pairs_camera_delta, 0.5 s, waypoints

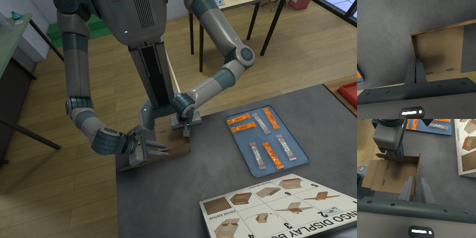R -62 137 690, 64 26 73, 24 83 -50, 26. L 43 78 804, 10 49 87, -98 22 -1, 1. Base. Camera 763, -11 -52 -85

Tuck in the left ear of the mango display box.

R: position x=-48 y=-88 z=+8 rotation rx=+0.0 ry=+10.0 rz=+5.2 | L: position x=+0 y=+1 z=+1 rotation rx=+0.2 ry=+0.0 rz=-0.2 grip=-1 | base forward=+0 left=+0 turn_left=+0.0
